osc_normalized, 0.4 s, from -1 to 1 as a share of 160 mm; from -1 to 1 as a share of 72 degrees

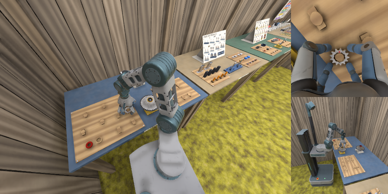R 463 141 19, 0 0 -100, 88 47 0, 67, tips 0 -43 157, 42 0 158, 0 43 158, -43 0 158. Base. Camera 14 140 673, 62 -19 -76, -30 -95 0

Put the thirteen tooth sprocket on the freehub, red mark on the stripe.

[0.000, 0.000, 0.000, 0.000, 0.000, 0.000, 0.43, 0.000, 0.068, -0.005, -0.069, 0.000, 0.000, 0.000, -0.076, 0.000, 0.076, 0.000, 0.000, 0.000, 0.000, 0.000]
